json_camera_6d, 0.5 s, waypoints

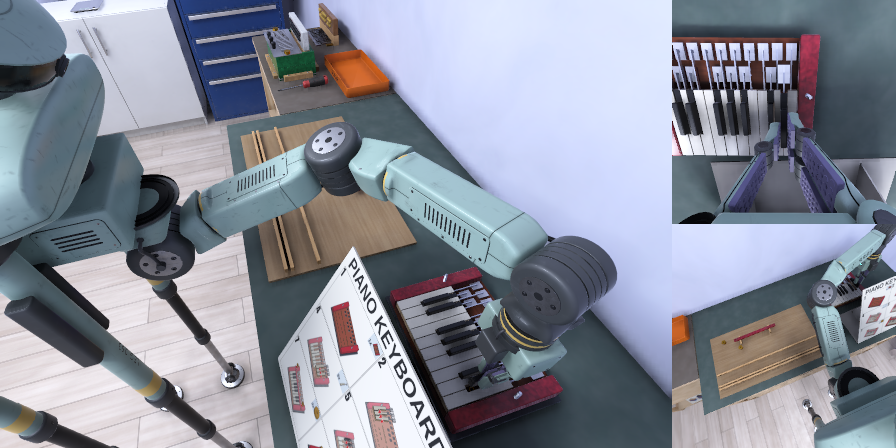R 233 221 526, 4 68 73, 28 70 -66, 8. Base. Camera 641, -4 -68 -73
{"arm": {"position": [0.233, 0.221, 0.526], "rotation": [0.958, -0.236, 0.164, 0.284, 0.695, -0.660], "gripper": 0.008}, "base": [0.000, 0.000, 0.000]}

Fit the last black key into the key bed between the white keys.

{"arm": {"position": [0.235, 0.238, 0.543], "rotation": [0.958, -0.236, 0.163, 0.284, 0.695, -0.660], "gripper": 0.000}, "base": [0.000, 0.000, 0.000]}
